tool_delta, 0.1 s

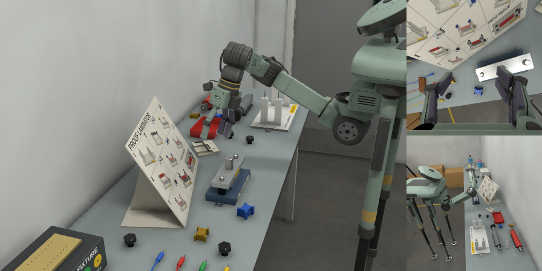R 21 508 1152, -29 95 -6, 61 24 75, 88. Base. Camera 735, -1 41 91, 100 3 0

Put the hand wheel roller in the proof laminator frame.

R538543486507507509476 B500500500
